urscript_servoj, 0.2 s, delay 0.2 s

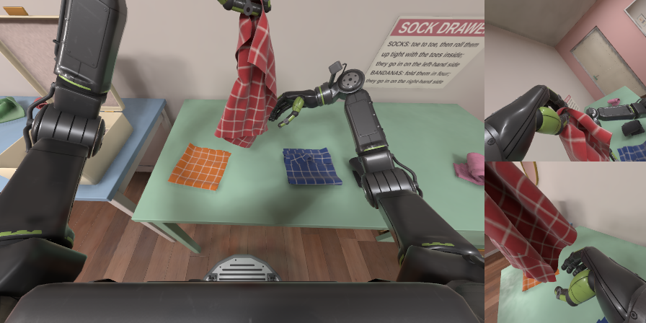R joints 55 26 -23 72 93 -88 8, 542 -114 378, -46 62 -63, 80 59 0, 36, tips 15 22 124, 21 73 125, 4 74 125, -13 74 122, -27 76 109. L joints 85 23 -39 86 107 -60 -19, 493 -28 656, 13 -70 -71, -12 70 -71, 0, tips 16 -49 120, 19 -61 126, 3 -55 124, -13 -52 122, -28 -54 109. Torso joints 396. Base. Head 0 52. Camera 100 0 719, 61 0 -79, 0 -100 0
servoj([0.9670, 0.4615, -0.4078, 1.2633, 1.6198, -1.5310, 0.1407]) # right
rq_move(159) # right
set_thumb([0.015, 0.022, 0.124]) # right
set_index([0.021, 0.073, 0.125]) # right
set_middle([0.004, 0.074, 0.125]) # right
set_ring([-0.013, 0.074, 0.122]) # right
set_little([-0.027, 0.076, 0.109]) # right
servoj([1.4831, 0.4070, -0.6754, 1.4974, 1.8624, -1.0540, -0.3301]) # left
rq_move(255) # left
set_thumb([0.016, -0.049, 0.120]) # left
set_index([0.019, -0.061, 0.126]) # left
set_middle([0.003, -0.055, 0.124]) # left
set_ring([-0.013, -0.052, 0.122]) # left
set_little([-0.028, -0.054, 0.109]) # left
set_torso([0.396])
set_base([0.000, 0.000, 0.0000])
set_head([-0.0002, 0.9070])

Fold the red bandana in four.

servoj([0.9591, 0.4463, -0.4163, 1.2912, 1.6223, -1.5345, 0.1429]) # right
rq_move(155) # right
set_thumb([0.015, 0.020, 0.124]) # right
set_index([0.021, 0.073, 0.126]) # right
set_middle([0.004, 0.073, 0.125]) # right
servoj([1.4828, 0.4068, -0.6750, 1.4966, 1.8631, -1.0542, -0.3312]) # left
set_thumb([0.019, -0.068, 0.109]) # left
set_index([0.020, -0.040, 0.118]) # left
set_middle([0.004, -0.049, 0.121]) # left
set_ring([-0.013, -0.053, 0.122]) # left
set_base([0.000, 0.000, 0.0001])
